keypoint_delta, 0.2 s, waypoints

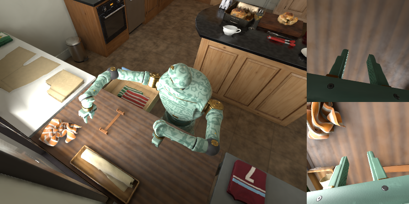R -440 999 559, -21 97 -14, 52 23 82, 39. L 56 1010 393, 0 100 -1, -56 -1 -83, 39. Base. Camera 1920, 1 81 58, 100 -2 0

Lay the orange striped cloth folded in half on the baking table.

R457509506489494496488499495 L500499500 B500500500
